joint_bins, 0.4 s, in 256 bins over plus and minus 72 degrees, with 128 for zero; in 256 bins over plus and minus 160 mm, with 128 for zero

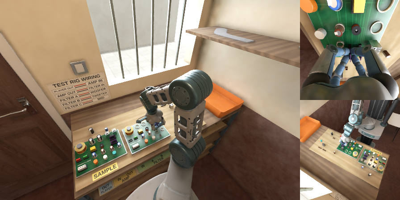R joints 49 -64 3 135 19 42 47, 440 -145 64, 4 -25 -97, 70 -68 20, 12, tips 0 -15 156, 15 0 157, 0 16 156, -14 0 156. Torso joints 573. Base. Camera 15 125 714, 67 -35 -65, -46 -89 0

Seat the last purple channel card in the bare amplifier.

128 128 129 128 128 126 129 0 128 133 125 122 128 124 128 122 125 134 128 125 128 128 128 128
